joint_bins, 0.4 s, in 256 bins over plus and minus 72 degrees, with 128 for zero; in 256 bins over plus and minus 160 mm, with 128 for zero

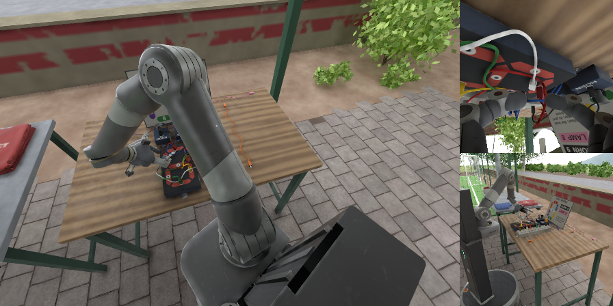R joints 11 39 42 113 -96 84 39, 578 24 888, 21 -60 -77, 97 19 11, 25, tips 0 -26 158, 30 124 157, 0 23 160, -30 125 157. Torso joints 697. Base. Head -41 53. Camera -4 108 1559, 46 -39 -80, -65 -76 0

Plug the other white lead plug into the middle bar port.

126 130 125 130 124 128 135 41 128 128 128 128 128 128 128 128 128 128 128 128 128 128 128 128 128 128
